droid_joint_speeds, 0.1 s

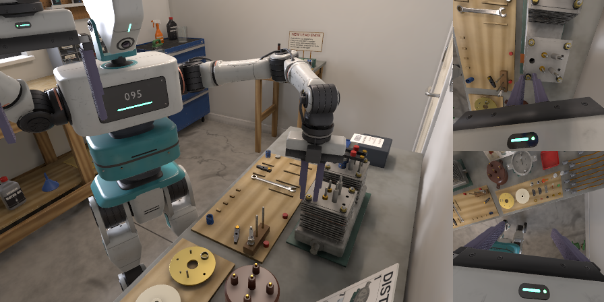R joints 151 28 -121 75 -41 107 -140, 420 -200 461, 0 0 -100, 0 -100 0, 128. L joints 102 41 -100 74 -81 90 -20, 557 286 165, 0 0 -100, 80 61 0, 21. Torso joints 389. Base. Camera 953 -205 652, -73 46 -50, 55 83 -5

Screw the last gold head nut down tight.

[0.01, 0.01, 0.00, 0.01, 0.00, 0.00, 0.00, 0.00, 0.04, 0.02, -0.03, 0.03, 0.01, -0.01, 2.14, 0.84, 0.000, 0.000, 0.000, 0.00]
